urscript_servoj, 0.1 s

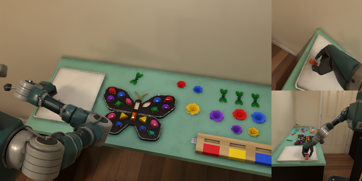R joints 49 0 -81 99 11 -93 73, 440 204 810, 4 0 -100, 98 20 4, 13, tips 15 27 124, 15 66 126, 6 43 74, -10 41 66, -22 39 59. Torso joints 667. Base. Camera -218 -618 1967, 57 31 -76, 44 -90 -4
servoj([0.8530, 0.0073, -1.4128, 1.7239, 0.1940, -1.6215, 1.2818])
rq_move(222)
set_thumb([0.015, 0.027, 0.124])
set_index([0.015, 0.066, 0.126])
set_middle([0.006, 0.043, 0.074])
set_ring([-0.010, 0.041, 0.066])
set_little([-0.022, 0.039, 0.059])
set_torso([0.667])
set_base([0.000, 0.000, 0.0000])

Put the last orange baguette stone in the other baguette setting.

servoj([0.8518, 0.0140, -1.4356, 1.7102, 0.1908, -1.5949, 1.2981])
rq_move(221)
set_little([-0.021, 0.039, 0.059])
set_base([0.000, 0.000, 0.0001])
